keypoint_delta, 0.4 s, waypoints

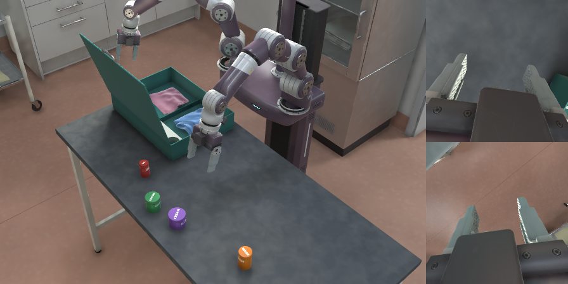R -387 1191 1910, -21 98 -6, -95 -22 -24, 60. L -42 1172 1224, -21 96 -21, -71 0 71, 87. Base. Camera 1317, 0 66 75, 100 0 0

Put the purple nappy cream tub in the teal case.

R505500519501500500501500500 L500500500 B516511500
